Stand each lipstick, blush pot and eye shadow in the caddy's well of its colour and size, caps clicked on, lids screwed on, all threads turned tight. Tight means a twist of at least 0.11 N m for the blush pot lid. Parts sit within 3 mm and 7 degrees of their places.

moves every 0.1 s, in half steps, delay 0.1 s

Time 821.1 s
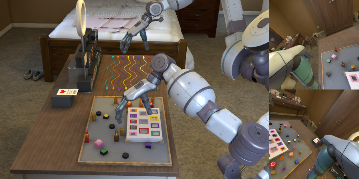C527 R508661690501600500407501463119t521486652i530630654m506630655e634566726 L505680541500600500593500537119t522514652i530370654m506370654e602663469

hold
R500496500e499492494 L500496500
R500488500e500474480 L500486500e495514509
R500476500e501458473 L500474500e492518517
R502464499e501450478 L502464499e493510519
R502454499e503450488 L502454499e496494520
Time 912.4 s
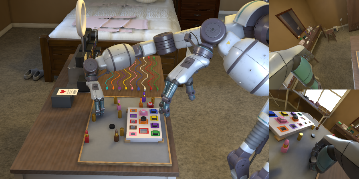C527 R457732633500600501524501403024t521533654i534578655m509577655e549650687 L541631482500600500575500567119t522514652i530370654m506370654e650628448

Rt501512497i499498499m499496498
Rt502518496i499496498m499493498
R502504499t502518496i499494498m499493497
R507492497499496498500i499493498
R514476496499494498500t501516496m500493497
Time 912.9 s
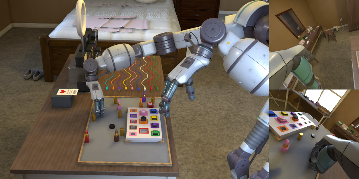C527 R457732633500600501524501403021t521535653i534577654m509576655e549650687 L541631482500600500575500567119t522514652i530370654m506370654e650628448

R529448495500486500500
R547428498500478500500e510470559
R563432497498470501500e512470558
R571452495497466499500e513482547
R574478492499464498500e513494536
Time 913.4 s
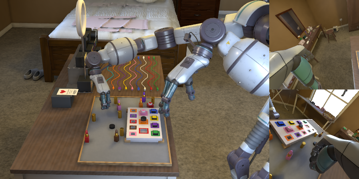C527 R468718632499600501541501409021t521536653i534578654m509577654e552645701 L541631482500600500575500567119t522514652i530370654m506370654e650627448

R574494492501462497500e511500528
R574500492501462497500e511502524
R575498491498462496500e510500522
R576500493498464496500
R576500493499464498500
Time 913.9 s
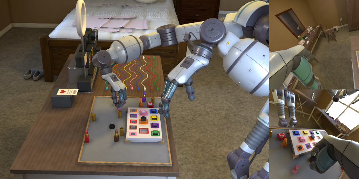C527 R486716630499600501567501426021t521536653i534578654m509577654e555644707 L541631482500600500575500567119t522514652i530370654m506370654e650628448

R574500494499464498500
R574500492501462497500
R574502492501462497500
R574502492501464497500e505496511
R566500495499468498500
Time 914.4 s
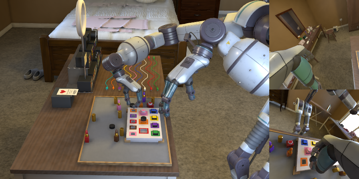C527 R506716628499600501588501452021t521536653i534578654m509577654e558645712 L541631482500600500575500567119t522514652i530370654m506370654e650628448

R556500496499472498500
R540508497501480497500
R524516495501488497500
R510518498
R502516499
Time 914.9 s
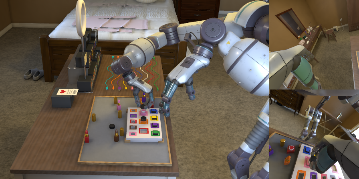C527 R518718627500600500596500472021t521536653i534578654m509577654e559645714 L541631482500600500575500567119t522514652i530370654m506370654e650628448

R500510500
hold
R501502502
hold
hold
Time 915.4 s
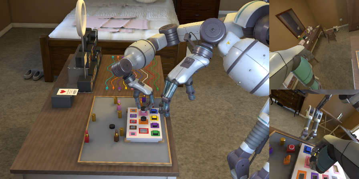C527 R519720627501600500596500472021t521536653i534578654m509577654e559646714 L541631482500600500575500567119t522514652i530370654m506370654e650628448

hold
R500502500t500517496i498491498m500492497
R502504499
R502508499
R500508500t502518495i499492497
R500508500
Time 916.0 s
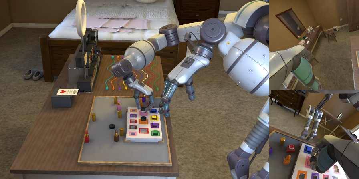C527 R519721627500600500596500472021t520535654i533577655m509577655e559647714 L541631482500600500575500567119t522514652i530370654m506370654e650628448

R500508500500502500500
R500506500500510500500
R500504500500520500500
R500504500500536500500e515494528
R500504500500548500500
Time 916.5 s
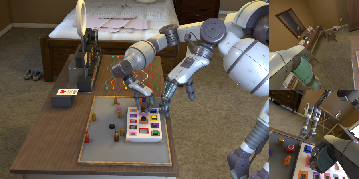C527 R519722627500600501594500465021t519535653i534576654m510577655e560647715 L541631482500600500575500567119t522514652i530370654m506370654e650628448

R500502500498556501500
R501504502498562501500
R501504502498564501500
R500504500498564501500t504517496m499491497e536484554
R500504500498564501500
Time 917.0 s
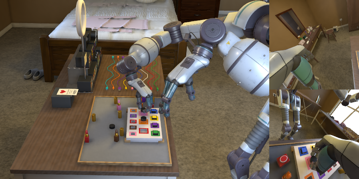C527 R519722627500600501565501424020t519536653i534576654m510577655e567646727 L541631482500600500575500567119t522514652i530370654m506370654e650628448

R501502502498564501500
R501504502497564499500
R499504503497564499500
R499504503498562501500
R501504502500562500500e527474534
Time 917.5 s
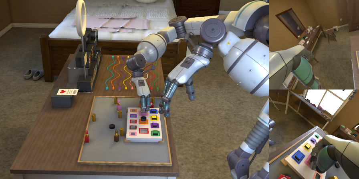C527 R519722627501600501513501401020t520536653i534577654m509577655e576641739 L541631482500600500575500567119t522514652i530370654m506370654e650628448

R500504500500562500500
R500504500498562501500
R503504501498560501500e527504520
R503504501501560502500e529528515
R503504501501562502500
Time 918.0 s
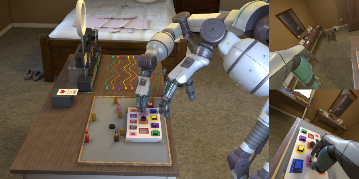C527 R519722627501600500459501409020t520536653i534577654m509577655e583637745 L541631482500600500575500567119t522514652i530370654m506370654e650628448

R502506499501562502500t504517495m499491496
R500504500500550500500
R500504500500534500500
R500504500501524502500
R503504501501522502500
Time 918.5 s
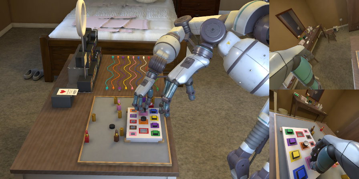C527 R519723627501600500422501437020t521536653i534577654m508576654e586643746 L541631482500600500575500567119t522514652i530370654m506370654e650628448

R503504501500522500500
R500504500500522500500
R502504499500534500500
R502504499502550499500
R502504499502548499500
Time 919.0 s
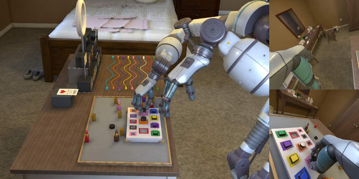C527 R519723627500600500410500456020t521536653i534577654m508576654e585647744 L541631482500600500575500567119t522514652i530370654m506370654e650628448

R502504499501534502500
R502504499501524502500
R502504499502520499500
R500504500502520499500
R500504500502522499500
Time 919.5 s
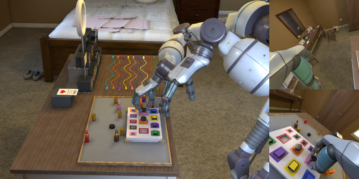C527 R519723627500600500401500486020t521536653i534577654m508576654e584654740 L541631482500600500575500567119t522514652i530370654m506370654e650628448

R502504499500532500500
R502504499500544500500e483534464
R502504499502544499500
R501504497502534499500t501514497m500493498
R501504497502518499500t501506499i499497499m500497499
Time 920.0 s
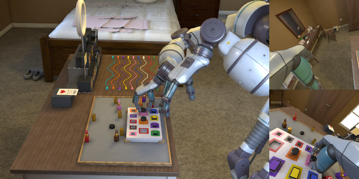C527 R519723627500600500401500516020t522536653i534577654m508576654e581660733 L541631482500600500575500567119t522514652i530370654m506370654e650628448

R500502500t501500500i500501500m500500499
Rt501500500m500501500
R502500499t501499500i500501500
R502498499500502500500i500501500m500501500
Rt500498500i500502500m500502500
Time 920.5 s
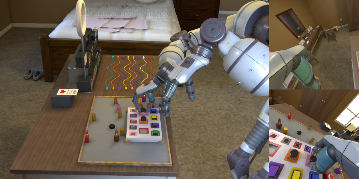C527 R519722627500600500403500524024t521534653i534579654m508578655e580663731 L541631482500600500575500567119t522514652i530370654m506370654e650628448

R500498500t500494500i500507500m500507500
R500498500500498500500t500491500i500510500m500512500
R500498500500486500500t500493500
R500500500500472500500m500505500
R500500500500450500500
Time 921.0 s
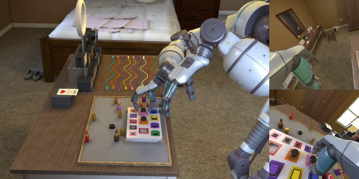C527 R519722627500600500402500518043t521526653i534589654m508590654e580662732 L541631482500600500575500567119t522514652i530370654m506370654e650628448

R501500502500432500500e521440554
R501500502497418499500
R499498503497410499500
R501500502497414499500
R499498503497424499500
